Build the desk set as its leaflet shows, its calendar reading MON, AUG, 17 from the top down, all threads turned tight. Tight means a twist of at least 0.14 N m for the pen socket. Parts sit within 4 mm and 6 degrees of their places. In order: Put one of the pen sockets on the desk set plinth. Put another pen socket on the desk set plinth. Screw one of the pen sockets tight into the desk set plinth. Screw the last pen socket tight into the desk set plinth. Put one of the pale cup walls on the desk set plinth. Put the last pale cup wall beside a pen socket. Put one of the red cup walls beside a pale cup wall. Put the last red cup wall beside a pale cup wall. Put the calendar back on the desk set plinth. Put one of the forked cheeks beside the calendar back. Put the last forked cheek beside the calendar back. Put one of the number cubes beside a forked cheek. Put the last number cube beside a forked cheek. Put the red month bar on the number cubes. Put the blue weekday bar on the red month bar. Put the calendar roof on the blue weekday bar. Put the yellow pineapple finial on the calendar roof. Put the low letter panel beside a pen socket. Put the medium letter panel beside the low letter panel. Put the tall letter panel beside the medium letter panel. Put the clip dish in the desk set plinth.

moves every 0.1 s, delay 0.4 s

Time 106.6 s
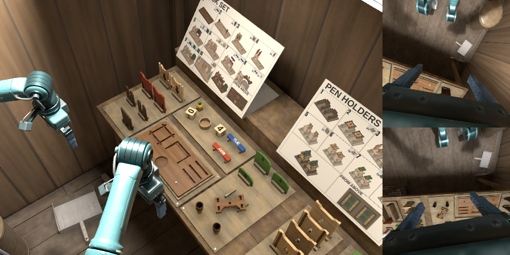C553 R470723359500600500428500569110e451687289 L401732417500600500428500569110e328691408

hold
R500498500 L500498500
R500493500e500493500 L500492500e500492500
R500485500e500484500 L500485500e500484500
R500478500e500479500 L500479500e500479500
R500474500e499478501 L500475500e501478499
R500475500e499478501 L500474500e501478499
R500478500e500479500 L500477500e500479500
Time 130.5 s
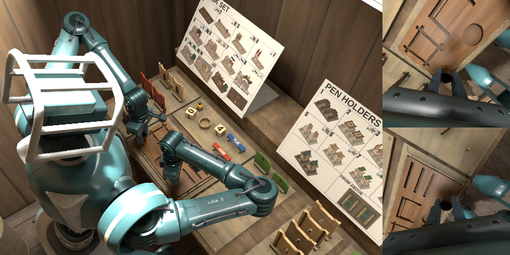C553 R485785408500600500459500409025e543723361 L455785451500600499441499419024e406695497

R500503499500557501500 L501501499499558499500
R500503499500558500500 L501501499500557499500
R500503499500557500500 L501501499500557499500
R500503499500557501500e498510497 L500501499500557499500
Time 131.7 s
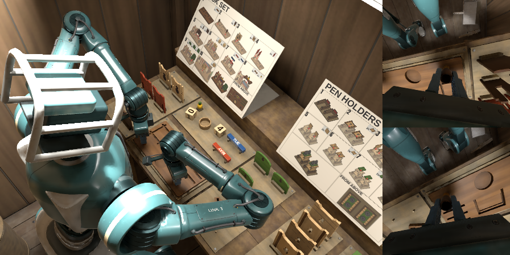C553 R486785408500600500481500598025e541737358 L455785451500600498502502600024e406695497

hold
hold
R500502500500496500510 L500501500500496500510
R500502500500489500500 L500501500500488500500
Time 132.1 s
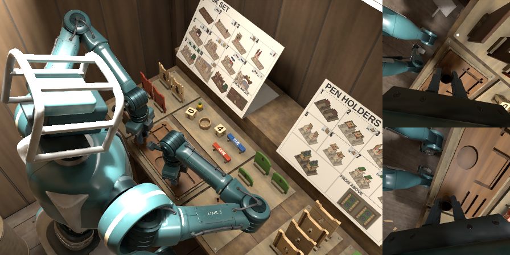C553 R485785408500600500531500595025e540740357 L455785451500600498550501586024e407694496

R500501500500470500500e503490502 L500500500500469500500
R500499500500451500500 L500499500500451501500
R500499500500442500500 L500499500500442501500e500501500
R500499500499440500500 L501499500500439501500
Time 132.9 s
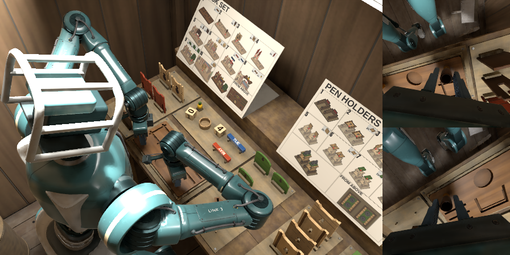C553 R485785408500600500448500585035e542734359 L455785451500600499466501594034e406695497

R500500500500439500500e502487503 L500500500500439501500e498503501
R500500500499439500500 L500500500500439501500
R500500500499440500500 L500500500500440501500e499502501
R500500500500440500500 L500500500499440501500
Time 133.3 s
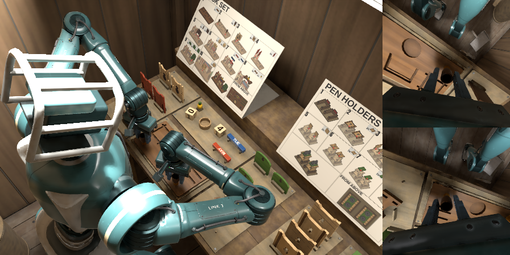C553 R485785408500600500401500512035e543730359 L455785451500600499405501532034e406696497

R500500500500440500500 L500501500500440501500e499502501
R501500500500440500500 L499501500500439501500
R500500500500439500500 L500500500500439501500
R500500500500439500500e501488503 L500500500500440501500e499503501
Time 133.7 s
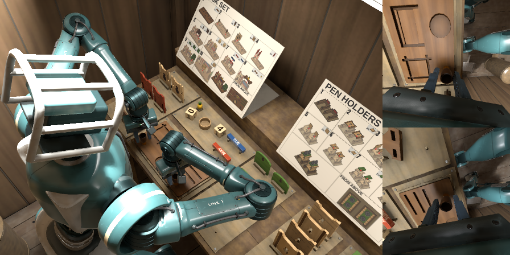C553 R485785408500600500429500430035e543725361 L455785451500600499416499446034e405698498

R500500500499440500500 L500500500500440501500
R501500500499440500500 L500500500500439501500e500502500
R500500500500439500500 L500500500500439501500
R500500500500439500500 L500500500500440501500
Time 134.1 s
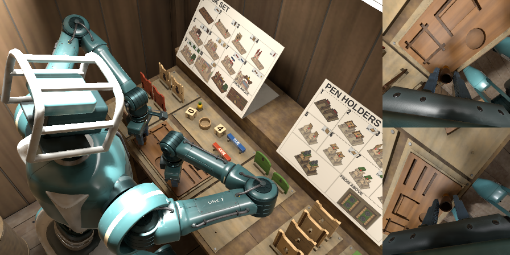C553 R485785408500600500511500401035e544721361 L455785451500600499490499400034e404699498

R499500500500440500500 L500500500500440501500e498504501
R500500501500440500500 L500500500500440501500
R500500500500439500500 L500500500500439501500e500502500
R500500500499444500500 L500500500500443501500
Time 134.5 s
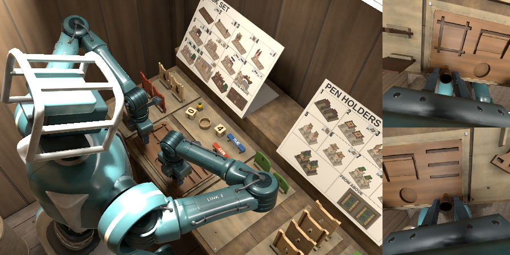C553 R485785408500600500585500447035e544717362 L455785451500600499572499430034e404701499

R500500500499465500500 L500500500500465501500
R500500500500487500500 L500500500500487501500
hold
hold
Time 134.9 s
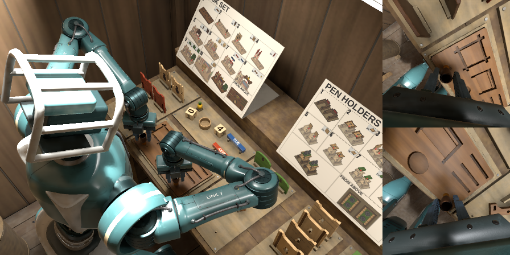C553 R485785408500600500595500531035e543714364 L455785451501600499599500511034e403702499

R500500500500504500466 L500500500500504499466
R500500500500511500500 L500501500500512499500
R500500500500530500500 L500501500500531500500
R500500500500550500500e501504498 L500500500500549500500e501495500
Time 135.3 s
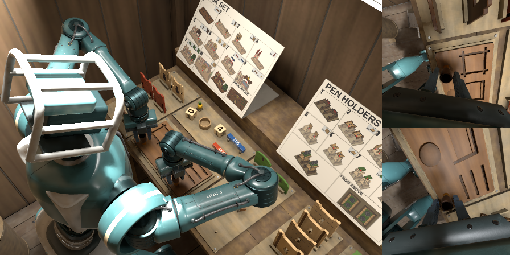C553 R485785408500600500591500542035e543713364 L455785451500600499597500522034e403703499

R500500500501559500500 L500500500500558499500
R500500500501560500500 L501500500500561499500e503494499
R500500500500561500500 L501500500500561499500
R500500500500561500500 L501500500500561498500e501495499
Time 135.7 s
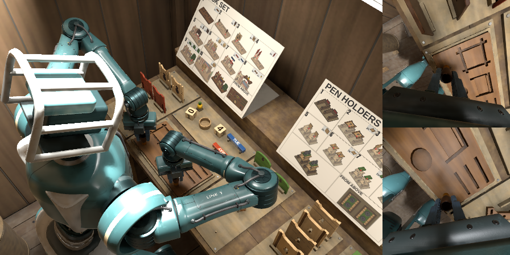C553 R485785408500600500600500500025e543715363 L455785451500600499598500480025e403702499

R500500500500560500500 L501500500499561498500
R500500500501560500500 L500500500500560499500e500496500
R500500500501561500500 L500500500500560499500
R500500500500561500500 L500500500500561499500e500495500
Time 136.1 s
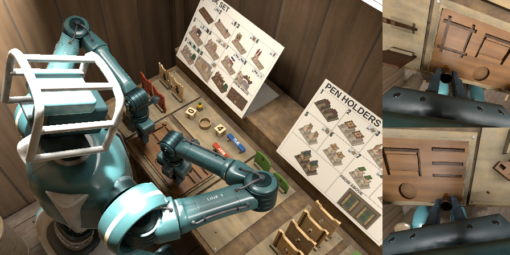C553 R485785408500600500562500422025e544718362 L455785451500600499545499411024e404700498

R500500500500561500500 L500500500500561499500
R500500500501560500500e500507497 L500500500500560499500e501495499
R500500500501560500500 L500500500500560499500
R500500500500561500500 L500500500500561499500e502495499
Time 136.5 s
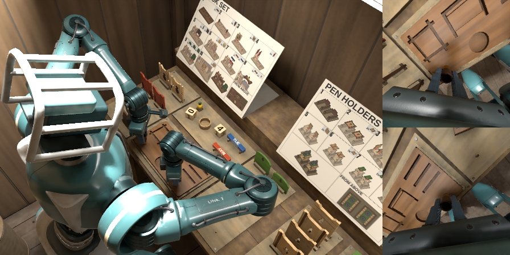C553 R485785408500600500478500403025e543723361 L455785451500600499458499409024e405699498

R500500500500561501500 L500500500500561499500
R500500500500560500500 L500500499500560499500
R500500500500560500500 L500500499500560499500e500496500
R500500500501561500500 L500500500499561499500
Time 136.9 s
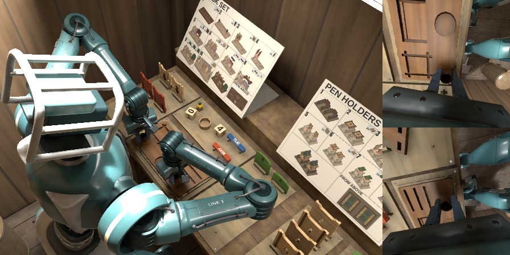C553 R485785408500600500410500457025e543727360 L455785451500600499403500476024e406697497

R500501500501561500500e498510497 L500500500500561499500e501495499
R500501500500560500500 L500500500500560498500
R500501500500560500500 L500500500500560499500
R500501500500561500500 L500500500500561499500e502496498
